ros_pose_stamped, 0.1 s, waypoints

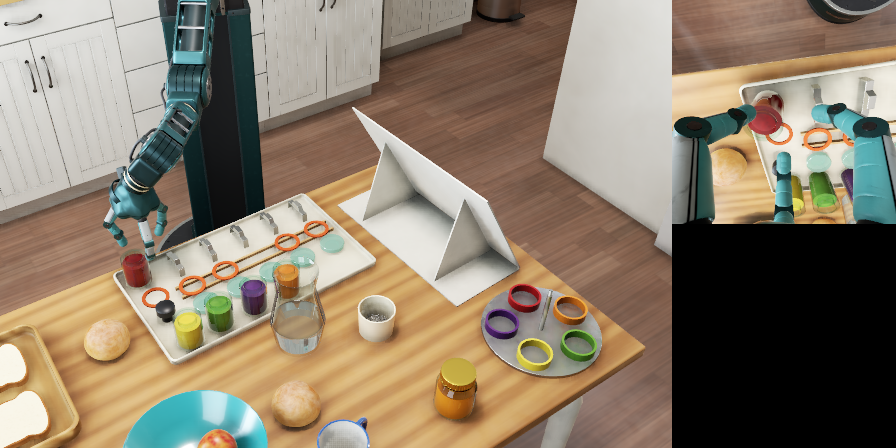R 574 -216 104, 0 0 -100, 28 96 -1, 70, tips 0 -43 152, 37 21 152, -37 21 152. Base. Camera 1810 -94 1155, -74 18 -65, 23 97 0
pose: {position: {x: 0.5736, y: -0.2162, z: 0.1037}, orientation: {x: -0.144, y: -0.990, z: 0.002, w: 0.001}}
gripper: {position: 0.0696}
thumb: {thumb_x: 0.0000, thumb_y: -0.0434, thumb_z: 0.1524}
index: {index_x: 0.0372, index_y: 0.0215, index_z: 0.1523}
middle: {middle_x: -0.0372, middle_y: 0.0215, middle_z: 0.1524}
base: {forward: 0.0000, left: 0.0000, turn_left: 0.000}

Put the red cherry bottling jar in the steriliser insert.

pose: {position: {x: 0.5827, y: -0.2341, z: 0.1033}, orientation: {x: -0.028, y: -1.000, z: 0.002, w: 0.002}}
gripper: {position: 0.0688}
thumb: {thumb_x: 0.0000, thumb_y: -0.0435, thumb_z: 0.1524}
index: {index_x: 0.0366, index_y: 0.0207, index_z: 0.1527}
middle: {middle_x: -0.0365, middle_y: 0.0207, middle_z: 0.1527}
